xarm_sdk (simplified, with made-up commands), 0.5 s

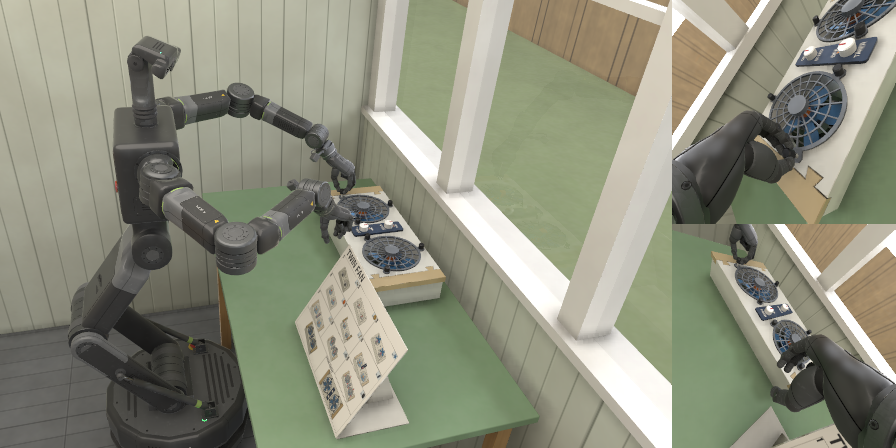R 485 -258 1033, 0 0 -100, 86 50 0, 30, tips 15 25 124, 23 69 125, 7 69 125, -10 41 66, -22 40 59. L 654 166 937, 5 6 -100, -87 50 -1, 8, tips 15 -34 124, 24 -57 125, 6 -57 126, -10 -43 56, -22 -42 51. Base. Camera 18 -1624 2006, 28 79 -54, 96 -29 6
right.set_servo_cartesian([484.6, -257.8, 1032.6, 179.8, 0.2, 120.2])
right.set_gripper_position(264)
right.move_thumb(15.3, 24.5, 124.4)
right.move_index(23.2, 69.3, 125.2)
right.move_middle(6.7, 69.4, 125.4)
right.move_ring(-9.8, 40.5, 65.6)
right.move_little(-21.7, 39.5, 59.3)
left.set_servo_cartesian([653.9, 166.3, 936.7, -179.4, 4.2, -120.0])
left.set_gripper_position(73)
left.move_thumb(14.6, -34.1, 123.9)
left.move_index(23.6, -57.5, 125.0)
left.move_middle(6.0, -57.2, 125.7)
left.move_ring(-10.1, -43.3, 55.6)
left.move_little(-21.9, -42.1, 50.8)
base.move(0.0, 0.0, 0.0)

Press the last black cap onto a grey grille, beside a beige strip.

right.set_gripper_position(265)
right.move_thumb(15.6, 25.0, 124.4)
right.move_index(23.2, 69.2, 125.1)
right.move_middle(6.7, 70.1, 125.1)
right.move_ring(-9.9, 40.9, 64.9)
right.move_little(-21.3, 39.5, 58.6)
left.set_servo_cartesian([653.4, 166.5, 928.1, -179.4, 4.2, -120.0])
left.set_gripper_position(0)
left.move_thumb(17.5, -56.0, 115.2)
left.move_index(21.1, -45.5, 120.1)
left.move_middle(5.4, -46.0, 119.7)
left.move_ring(-10.2, -43.6, 55.4)
left.move_little(-21.3, -41.7, 51.2)
